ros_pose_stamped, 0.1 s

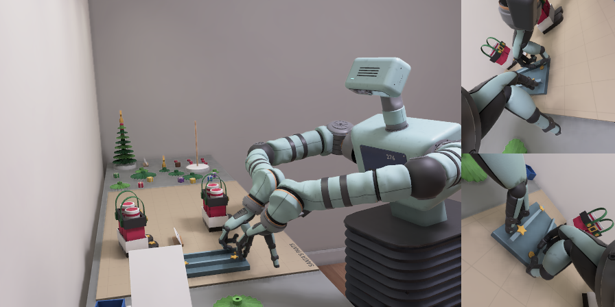R 655 -30 31, 2 -1 -100, 97 -25 2, 10, tips 14 23 90, 14 56 91, 5 37 63. L 647 80 45, -1 0 -100, -42 91 0, 81, tips 13 11 103, 18 -88 105, 3 -90 105. Base. Camera 1199 1019 539, -45 -87 -20, -89 46 -3
right_pose: {position: {x: 0.6547, y: -0.0300, z: 0.0309}, orientation: {x: 0.791, y: 0.612, z: 0.005, w: 0.008}}
right_gripper: {position: 0.0105}
right_thumb: {thumb_x: 0.0140, thumb_y: 0.0231, thumb_z: 0.0902}
right_index: {index_x: 0.0144, index_y: 0.0558, index_z: 0.0913}
right_middle: {middle_x: 0.0050, middle_y: 0.0366, middle_z: 0.0626}
left_pose: {position: {x: 0.6473, y: 0.0801, z: 0.0447}, orientation: {x: 0.214, y: -0.977, z: 0.001, w: 0.003}}
left_gripper: {position: 0.0806}
left_thumb: {thumb_x: 0.0127, thumb_y: 0.0107, thumb_z: 0.1031}
left_index: {index_x: 0.0177, index_y: -0.0879, index_z: 0.1047}
left_middle: {middle_x: 0.0035, middle_y: -0.0897, middle_z: 0.1051}
base: {forward: 0.0000, left: 0.0000, turn_left: 0.000}

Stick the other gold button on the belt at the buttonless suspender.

right_pose: {position: {x: 0.6543, y: -0.0287, z: 0.0250}, orientation: {x: 0.791, y: 0.612, z: 0.005, w: 0.007}}
right_gripper: {position: 0.0104}
right_thumb: {thumb_x: 0.0140, thumb_y: 0.0231, thumb_z: 0.0895}
right_index: {index_x: 0.0140, index_y: 0.0559, index_z: 0.0913}
right_middle: {middle_x: 0.0049, middle_y: 0.0366, middle_z: 0.0628}
left_pose: {position: {x: 0.6471, y: 0.0806, z: 0.0336}, orientation: {x: 0.214, y: -0.977, z: 0.001, w: 0.003}}
left_thumb: {thumb_x: 0.0128, thumb_y: 0.0103, thumb_z: 0.1036}
left_index: {index_x: 0.0177, index_y: -0.0897, index_z: 0.1049}
left_middle: {middle_x: 0.0035, middle_y: -0.0902, middle_z: 0.1055}
base: {forward: 0.0001, left: -0.0001, turn_left: 0.000}
